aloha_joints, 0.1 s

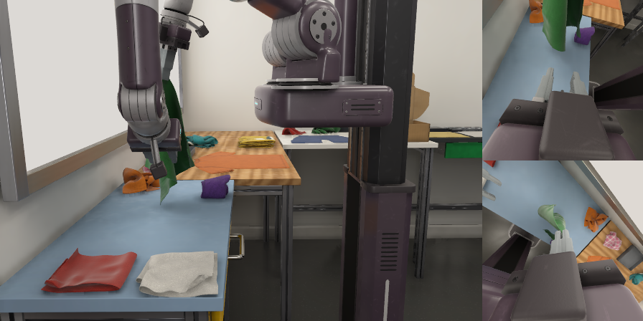R joints -27 2 13 119 -13 34 -13, 384 -52 1155, 25 -1 -97, 74 -64 20, 2. L joints 27 54 5 121 -114 -57 0, 353 146 984, 3 -83 -55, -100 -4 0, 35. Torso joints 808. Base. Camera 183 993 1136, 0 -98 -19, -100 0 -1
[0.463, 0.935, 0.094, 2.107, -1.997, -0.989, 0.005, 0.38, -0.477, 0.030, 0.235, 2.071, -0.221, 0.589, -0.225, 0.02, 0.808, 0.000, 0.000, 0.000]

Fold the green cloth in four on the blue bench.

[0.463, 0.935, 0.094, 2.107, -1.997, -0.989, 0.005, 0.38, -0.477, 0.030, 0.235, 2.071, -0.221, 0.590, -0.226, 0.03, 0.808, 0.000, 0.000, 0.000]
